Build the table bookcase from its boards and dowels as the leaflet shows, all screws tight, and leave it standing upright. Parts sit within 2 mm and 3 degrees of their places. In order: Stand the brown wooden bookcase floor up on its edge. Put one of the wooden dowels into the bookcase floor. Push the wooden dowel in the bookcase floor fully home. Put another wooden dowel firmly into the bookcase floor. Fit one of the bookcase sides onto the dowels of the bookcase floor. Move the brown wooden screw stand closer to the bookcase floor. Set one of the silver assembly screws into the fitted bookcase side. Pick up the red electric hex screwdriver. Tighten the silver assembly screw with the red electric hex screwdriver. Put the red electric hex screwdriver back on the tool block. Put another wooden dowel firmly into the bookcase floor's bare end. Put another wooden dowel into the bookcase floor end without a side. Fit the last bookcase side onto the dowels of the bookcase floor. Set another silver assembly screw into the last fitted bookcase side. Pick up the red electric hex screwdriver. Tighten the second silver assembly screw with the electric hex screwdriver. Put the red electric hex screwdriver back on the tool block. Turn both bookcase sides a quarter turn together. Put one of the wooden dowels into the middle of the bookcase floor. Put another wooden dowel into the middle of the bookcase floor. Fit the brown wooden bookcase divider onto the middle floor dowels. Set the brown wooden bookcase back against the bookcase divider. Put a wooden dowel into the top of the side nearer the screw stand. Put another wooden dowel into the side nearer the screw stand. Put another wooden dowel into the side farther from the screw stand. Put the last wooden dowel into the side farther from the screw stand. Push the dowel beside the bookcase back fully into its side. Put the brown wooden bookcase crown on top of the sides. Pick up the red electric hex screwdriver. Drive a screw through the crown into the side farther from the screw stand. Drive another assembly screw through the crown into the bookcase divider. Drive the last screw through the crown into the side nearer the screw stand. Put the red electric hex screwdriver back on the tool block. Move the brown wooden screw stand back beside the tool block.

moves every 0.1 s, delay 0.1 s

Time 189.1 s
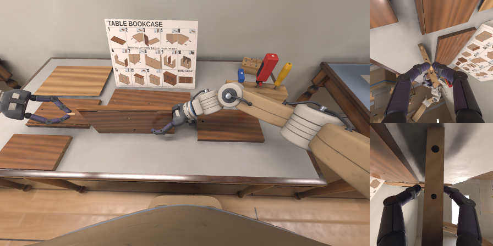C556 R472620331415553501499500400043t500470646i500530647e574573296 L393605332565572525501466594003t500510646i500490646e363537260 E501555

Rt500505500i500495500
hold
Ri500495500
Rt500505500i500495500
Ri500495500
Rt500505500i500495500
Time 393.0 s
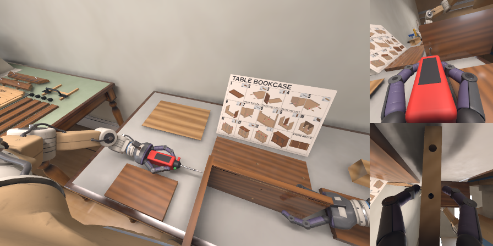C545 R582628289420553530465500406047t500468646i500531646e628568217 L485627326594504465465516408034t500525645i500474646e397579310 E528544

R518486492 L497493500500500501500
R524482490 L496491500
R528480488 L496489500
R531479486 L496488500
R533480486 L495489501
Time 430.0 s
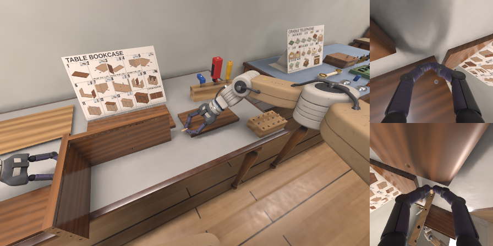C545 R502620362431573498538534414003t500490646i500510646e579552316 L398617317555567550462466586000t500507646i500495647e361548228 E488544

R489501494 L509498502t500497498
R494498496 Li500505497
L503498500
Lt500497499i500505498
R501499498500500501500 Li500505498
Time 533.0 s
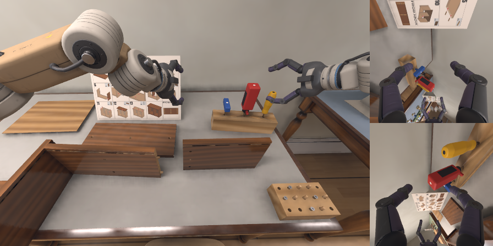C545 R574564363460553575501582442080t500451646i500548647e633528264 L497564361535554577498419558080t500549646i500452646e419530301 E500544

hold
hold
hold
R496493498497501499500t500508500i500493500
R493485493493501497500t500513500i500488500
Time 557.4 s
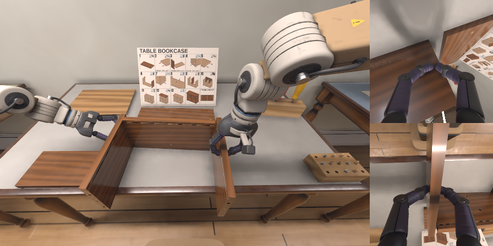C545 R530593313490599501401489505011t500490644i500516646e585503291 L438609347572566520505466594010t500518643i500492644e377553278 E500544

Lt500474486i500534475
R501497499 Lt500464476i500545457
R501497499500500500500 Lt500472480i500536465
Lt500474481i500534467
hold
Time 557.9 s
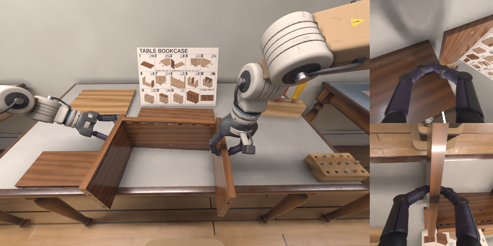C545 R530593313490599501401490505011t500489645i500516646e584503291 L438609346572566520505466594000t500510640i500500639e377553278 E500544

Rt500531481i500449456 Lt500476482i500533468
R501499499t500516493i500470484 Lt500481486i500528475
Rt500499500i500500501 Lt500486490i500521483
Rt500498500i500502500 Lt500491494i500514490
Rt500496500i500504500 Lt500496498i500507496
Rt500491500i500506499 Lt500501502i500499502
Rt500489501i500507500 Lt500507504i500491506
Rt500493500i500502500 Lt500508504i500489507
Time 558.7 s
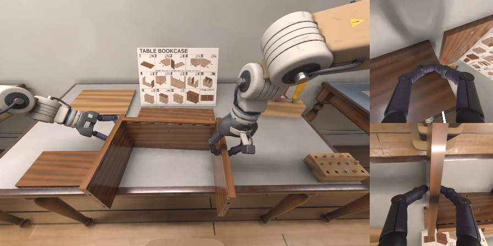C545 R530593314490599501401490505024t500481645i500522646e585503291 L438609347572566520505466594000t500513641i500499640e377553278 E500544

Rt500497500 Lt500497499i500503499
R501497499 Lt500478489i500528480
R501493499 Lt500465478i500544459
R501487499 Li500536464
R500482498500500501500 Lt500478486i500530474
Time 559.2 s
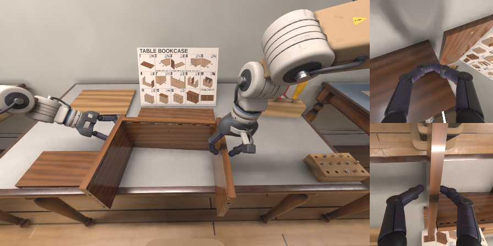C545 R530592314490599501401490505030t500476645i500523646e585502290 L438609347572566520505466594000t500509640i500500640e377553278 E500544

R500480498 Lt500484490i500524482
R501481499 Lt500490494i500517489
R501486499 Lt500496498i500509495
Lt500502500i500501500
R501498499 Lt500508503i500492505
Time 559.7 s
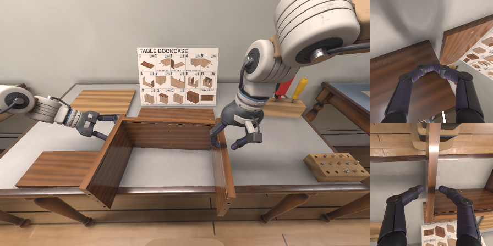C545 R530583314489599501401489505030t500476645i500523646e586498288 L438609347572566520505466594000t500511640i500500640e377553278 E500544

Lt500509503i500489505
Lt500504502i500494503
Lt500483493i500521487
Lt500468482i500541467
Lt500466478i500542460
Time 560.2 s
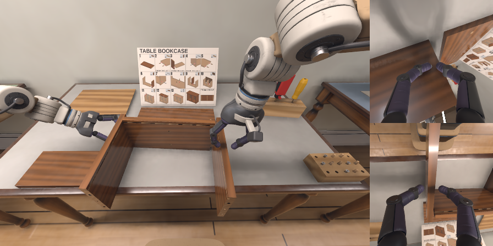C545 R530583314489599501401489505030t500476645i500523646e586498288 L438609347572566520505466594000t500511641i500500641e377553278 E500544

Lt500474483i500534470
Lt500480488i500527478
Lt500486492i500521485
Lt500492496i500513492
Lt500499499i500505498
Lt500505501i500496502
R501498497501499500500t500504501i500496501 Lt500509503i500489505
R502494491501495500500
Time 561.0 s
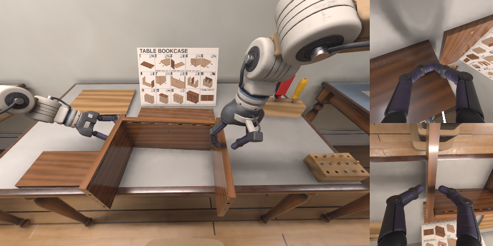C545 R530583313489599501401489505030t500476646i500523646e586498287 L438609347572566520505466594000t500514641i500498641e377553278 E500544

R503489484501491500500t500504500i500496500 Lt500494498i500507496
R503485478502487501500i500496499 Lt500475488i500532477
R504484476503484501500t500511496i500483494 Lt500464476i500545457
R505485478503482501500t500502499i500497499e509488486 Lt500472480i500536466
R505486482502481500500t500511496i500485494e508489487 Lt500478486i500529476
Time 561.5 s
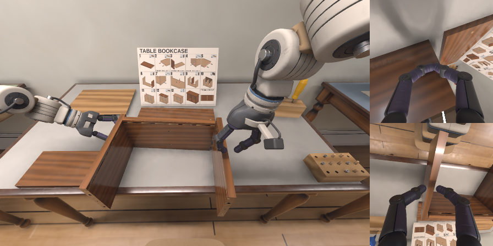C545 R531577304488599503402488483009t500486644i500511644e591493281 L438609347572566520505466594000t500510640i500500639e377553278 E500544

R506488487502481500500t500497502i500506503 Lt500484490i500523483
R507491493502482501500 Lt500490494i500516490
R507493497503482501500t500494503 L501498499t500496498i500508496
R508497500503482501500 Lt500502500i500499501
R508500505503482500500 Lt500508503i500490505
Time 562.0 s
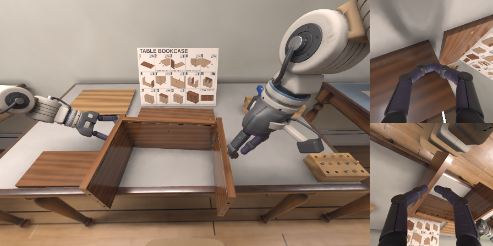C545 R534573300485599504414489450015t500484646i500515647e596491277 L438609347572566520505466594000t500512641i500500640e377553278 E500544

R508502509503482500500i500501500 Lt500508503i500489506
R508505512503483501500 Lt500503502i500494503
R508508515503482501500 Lt500483493i500522487
R508512519503482501500 Lt500468482i500541467
R508515522503482500500e497508509 Lt500467478i500542461
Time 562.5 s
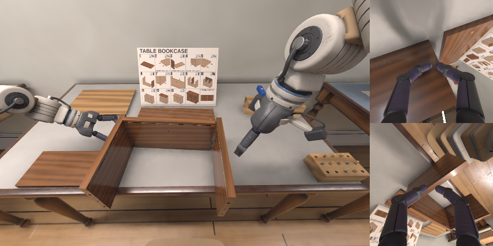C545 R538576307483598503436491424016t500483646i500516647e599495280 L438609347572566520505466594000t500511641i500500640e377553278 E500544

R508518524504482500500e495509511 Lt500474483i500534470
R507522527504482501500e494513514 Lt500480488i500527479
R506526530504482501500 Lt500486492i500520486
R506529532504482501500 Lt500492495i500513492
R505531532504483501500 Lt500498499i500505498
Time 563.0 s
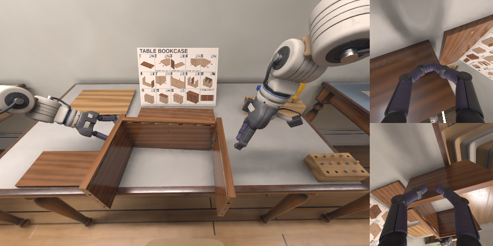C545 R541588322481598502465495407016t500483646i500516647e595502287 L438609347572566520505466594000t500510641i500500640e377553278 E500544

R505531531504485501500 Lt500505502i500496503
R504529527503487501500e490526518 Lt500509503i500489505
R502526524503489500500e489527517 Li500490505
R500522520503491500500e488524514 Lt500494498i500507496
R497518515503492501500e488519511 Lt500475487i500532477
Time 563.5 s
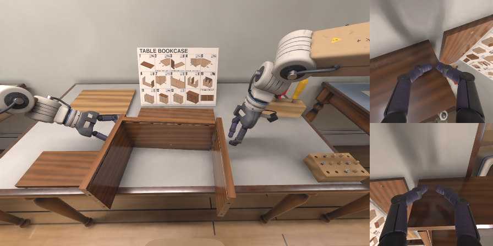C545 R542604337480598501489499401016t500483646i500516647e589514295 L438609346572566520505466594011t500519643i500491645e377553277 E500544

R492510509e486514509 Lt500464476i500545457
R488504504501499500500 Lt500472480i500536466
R488500501 Lt500478486i500529476
R491499499 Lt500484490i500522483
Lt500490494i500515490
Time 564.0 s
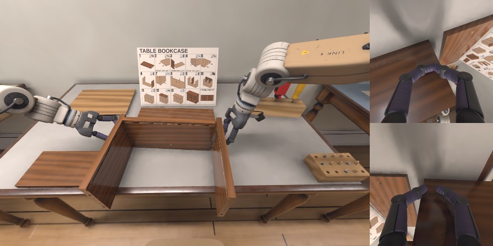C545 R537608341479598501495500400016t500483646i500516647e584518298 L438609346572566520505466594000t500510640i500500639e377553277 E500544

Lt500496498i500508496
Lt500502501i500499501
Lt500508503i500490505
Lt500508503i500489506
Lt500502501i500497502
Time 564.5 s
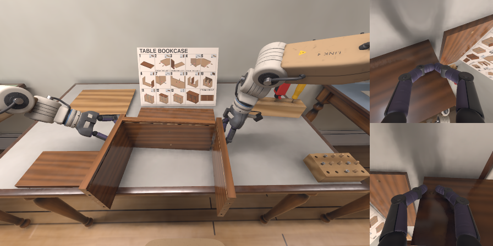C545 R537608341479598501495500400016t500483646i500516647e584518298 L438609346572566520505466594004t500516642i500496642e377553277 E500544

Lt500482492i500524485
Lt500467481i500542464
R499499499 Lt500468479i500540462
R497499499 L502498498t500475484i500532472
R496499499 L503498498t500481489i500526481
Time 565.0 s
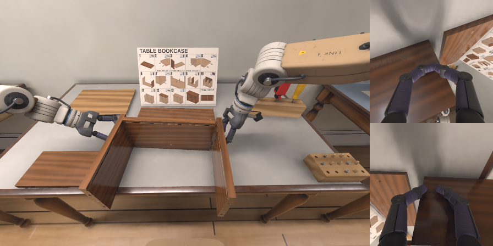C545 R536608341479598501495500400016t500483646i500516647e583518298 L438608346572566520505466594000t500510640i500500639e377553277 E500544

R496498500 L503499499t500487493i500519488
R497498500 L503499499t500493496i500511493
R496499500 Lt500500499i500503499
R494498499 L504498499t500506502i500494503
R493498499 L505498499t500510503i500490505
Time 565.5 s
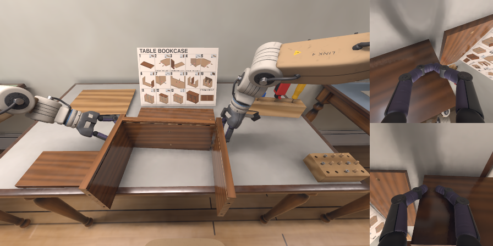C545 R534608342480598501494500400016t500484646i500516647e581518299 L439609346572567521504466594000t500511640i500499641e377553277 E500544

R492498500t500499500 L505498499501501500500t500504502i500497501
R491498500 L506498499t500488495i500522485
R489498499 Lt500474485i500539466
R489498499 L508498498t500472482i500539463
R488498499t500499500 L509499497t500473483i500538465
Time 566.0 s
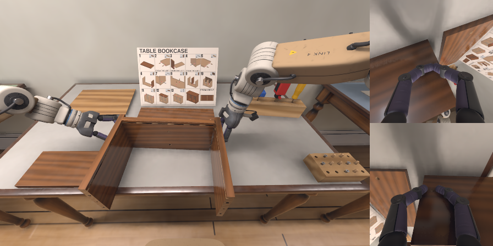C545 R533608342481598501494500400016t500484646i500516646e579518299 L438609347571567521504466594000t500508639i500499640e377553277 E500544

R487498500t500499501 L510499497t500474484i500539465
R486498500 Lt500473484
R485498499t500498501 L512499497i500540465
R484498499 Lt500473484
R482498500 L514500497i500541465
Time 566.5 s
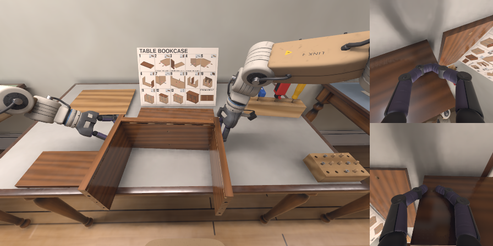C545 R532608342482598501494500400016t500484646i500516646e577518299 L438609347571567522504466594000t500507639i500498641e376553277 E500544

R481498500i500500501 Lt500473483
R501499499500500500500 L500499499500500500500i500542464
L501499498500501499500t500472483
L502499498500501500500i500542462
Rt500501500 Lt500471482i500543461
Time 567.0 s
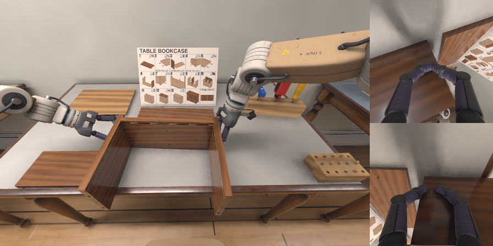C545 R532608342483599501495500400018t500482646i500516647e577518299 L438609347571567522503466594000t500507641i500498642e377553277 E500544

Lt500471481
Li500543460
L503499498500501500500
R503498498i500500499 L502499497
R506498497 L501499497500501500500
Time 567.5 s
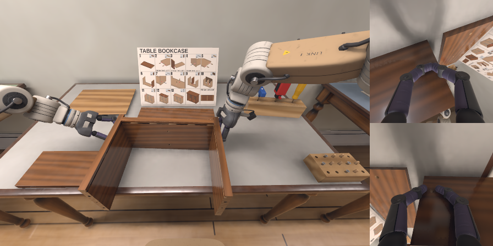C545 R532608342482598501494500400017t500483646i500516647e578518299 L438609346571567521504466594000t500507641i500498643e377552277 E500544

R510497496 L500499497
R512497496 L499498498
R510497497 L498498498
R508497497 Li500543459
R505498497 L499499499
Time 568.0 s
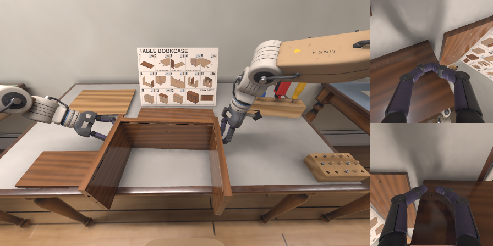C545 R537607341482598501494500400017t500483646i500516646e582517298 L437609346572567521505466594000t500507641i500498643e376552277 E500544

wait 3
Lt500474482i500540463
Lt500479487i500535472
Lt500485491i500528479
Lt500491495i500520487
R501499499 L500498499500499500500t500497498i500512493
L499498500t500503501i500502499
R501499499 Lt500508502i500494502
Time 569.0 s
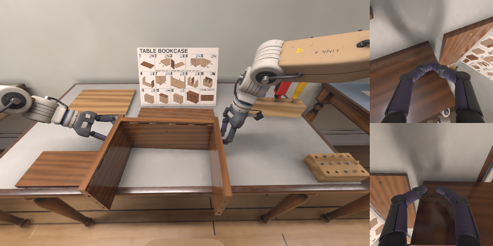C545 R537608341482598501494500400017t500483646i500516646e582517298 L436609346571567521504466594000t500510642i500498643e376552277 E500544

Lt500507502
hold
Lt500485493i500520487
Lt500470482i500539468
Lt500466477i500542459
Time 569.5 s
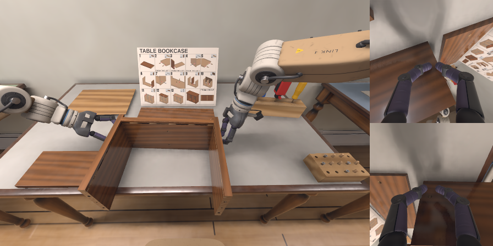C545 R537608341482598501494500400017t500483646i500516646e582517298 L436609347571567521504466594000t500511642i500500641e376552277 E500544

Lt500473482i500535469
Lt500479487i500528477
Lt500485491i500522484
Lt500491495i500514491
Lt500498498i500506497
Lt500504501i500497502
Lt500508503i500490505
hold
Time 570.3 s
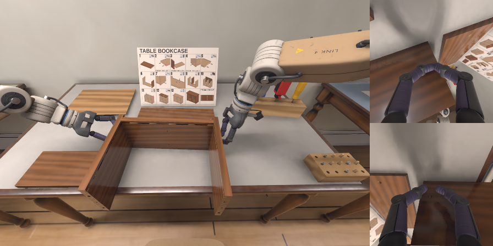C545 R537608341482598501494500400017t500483646i500516646e582517298 L436609347571567521504466594000t500513642i500498642e376552277 E500544

Lt500499500i500501500
Lt500479490i500527482
Lt500466479i500543462
Lt500470479i500538462
Lt500477485i500531473
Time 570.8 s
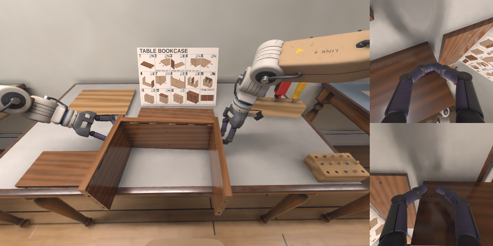C545 R537608341482598501494500400017t500483646i500516646e582517298 L436609347571567521504466594000t500510641i500500640e376552277 E500544

Lt500483489i500525481
Lt500489494i500518488
Lt500495497i500510494
Lt500501500i500501499
Lt500507502i500492504
Lt500509503i500489505
Lt500504501i500495502
Lt500484492i500521485
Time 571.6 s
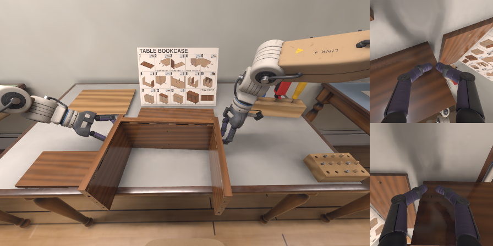C545 R537608341482598501494500400017t500483646i500516646e582517298 L436609347571567521504466594010t500519643i500492645e376552277 E500544

Lt500467481i500541465
Lt500467479i500540462
Lt500475484i500532472
Lt500481488i500527480
Lt500486492i500520487
Lt500492496i500513493
Lt500499499i500505498
Lt500505502i500496503
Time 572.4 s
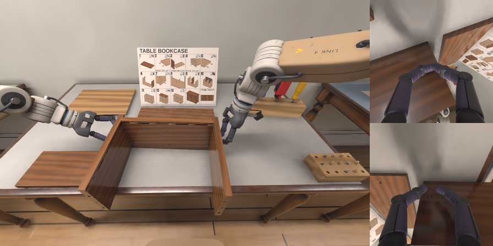C545 R537608341482598501494500400017t500483646i500516646e582517298 L436609347571567521504466594000t500511641i500500640e376552277 E500544

Lt500509503i500489506
hold
Lt500496498i500505497
Lt500476488i500531478
Lt500464477i500544458
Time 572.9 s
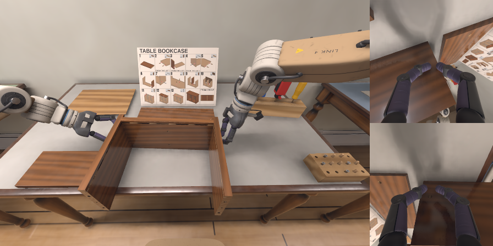C545 R537608341482598501494500400017t500483646i500516646e582517298 L436609347571567521504466594000t500512640i500500640e376552277 E500544

Lt500471480i500536465
Lt500478486i500530475
Lt500484490i500523483
Lt500490494i500516489
Lt500496497i500508495
Lt500502501i500500501
Lt500507503i500491505
Lt500508504i500489506
Lt500505503i500492505
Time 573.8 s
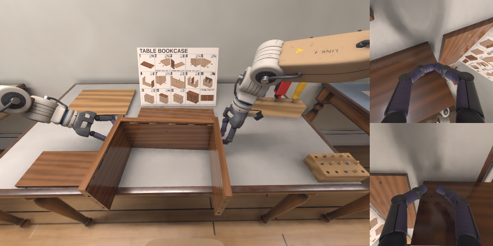C545 R537608341482598501494500400017t500483646i500516646e582517298 L436609347571567521504466594003t500515642i500496642e376552277 E500544

Lt500485494i500519489
Lt500469482i500540467
Lt500465477i500544458
Lt500474483i500534469
Lt500480488i500528478
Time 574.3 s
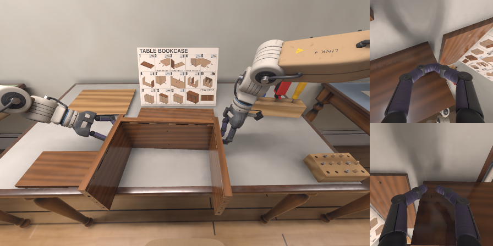C545 R537608341482598501494500400017t500483646i500516646e582517298 L436609347571567521504466594000t500510640i500500640e376552277 E500544

L501496498t500486492i500521485
L501491498t500492495i500514491
L501485499t500498498i500506497
L501478499t500504501i500497502
L501471498t500509503i500489505
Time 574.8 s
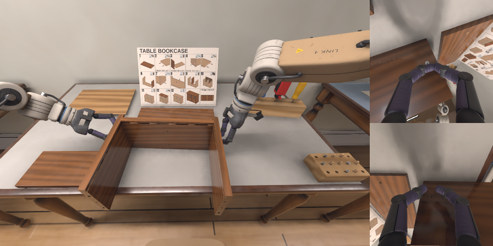C545 R537608341482598501494500400017t500483646i500516646e582517298 L436603347571567521504466594000t500513641i500499641e376550277 E500544

L501464498i500489505
L502457499t500494498i500507496
L502450499500500500500t500475487i500532477
L502446498t500464476i500545457
L502447498t500472481i500536466e506467505
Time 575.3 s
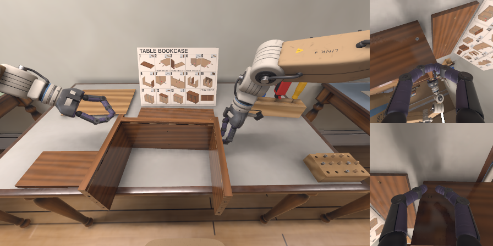C545 R537608341482598501494500400017t500483646i500516646e582517298 L436580347571567522503466594000t500510640i500500639e376540277 E500544

L502453498t500478487i500529476e506465503
L501462499t500484491i500523484e506470502
L501475499t500490495i500515490e506479502
L501486499t500496498i500508496e505489503
Lt500502501i500499501
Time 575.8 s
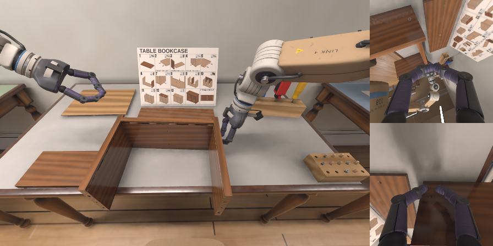C545 R537608341482598501494500400017t500483646i500516646e582517298 L436563347571567522504466594000t500511640i500500640e377527277 E500544

R501499499 Lt500508503i500491505
Lt500508503i500489505
Lt500503502i500495503
Lt500483493i500521487
Lt500468482i500541467
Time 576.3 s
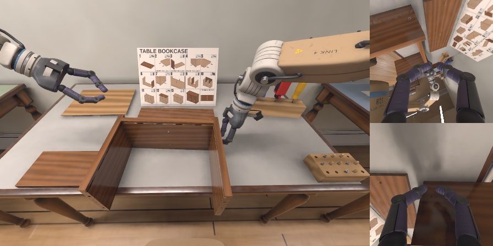C545 R537608341482598501494500400017t500483646i500516646e582517298 L436564347571567521504466594001t500514642i500496643e377527277 E500544

Lt500467477i500542460
Lt500475483i500533471
R501497499 L502497498t500480488i500526480
R501493499e498500501 L502493498t500486493i500519487e503496503
R501488498e498497502 L501488498t500492496i500512493e504490503
R501483498e498491502 L501482498t500499499i500504498e504485503
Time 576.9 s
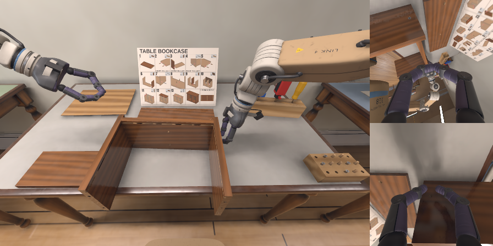C545 R537607341482598501494500400017t500483646i500516646e583517298 L436563347571567521504466594000t500510641i500500640e377526277 E500544

R501479498e497487501 L502478498t500505501i500495503e504481504
R501475498e497485501 L502475498t500509503i500489506e506478504
R501473499e497483500 L501473499e506477504
R501478499e496484501 L501477499t500492497i500510494e505480503
R501481498e496486501 L501480498t500473486i500534474e504481503
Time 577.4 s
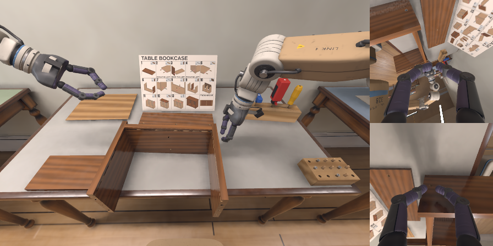C545 R537605342482598501494500400017t500483646i500516646e583518299 L436561348571567522504466594011t500519644i500491645e379525279 E500544

R501479499e496485501 L502479498t500464476i500545457e504480503
R501479499e496484501 L502480498t500472480i500536465e504481503
R501479498e496484501 L502479498t500477485i500530474e504480503
R501479498e497484501 L501478498t500483490i500524482e504479503
R501478498e497483501 L501477498t500489494i500517489e504479503
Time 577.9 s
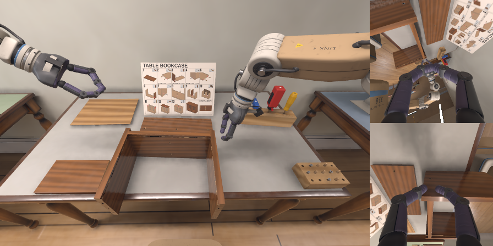C545 R537605343482598501494500400017t500483646i500516646e583520300 L436561349571567521504466594000t500510640i500500639e379525280 E500544

R501480498e496483501 L501479499t500495497i500509495e504480503
R501478499e496483501 L502478499t500501500i500501500e504479503
R501480498e496484501 L502480498t500507503i500492505e503480503
R501478498e496483501 L501478498t500508504i500488506e503479503
R501477498e496482501 L501477498i500490505e504478503
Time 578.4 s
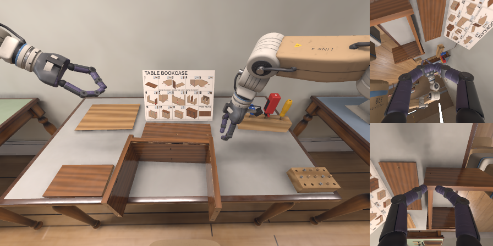C545 R537606344482598501494500400017t500483646i500516646e583521301 L436562349571567521504466594002t500515642i500497642e380526281 E500544

R502478498e496483501 L502478498t500494498i500507496e504479503
R502480499e496484501 L502480498t500475488i500532478e504480503
R501480499e496485501 L502480498t500464476i500545458e504481503
R500482498e496487501 L502481498t500471479i500536465e503483503
R501482498e496487502 L501481498t500475482i500532471e504482503
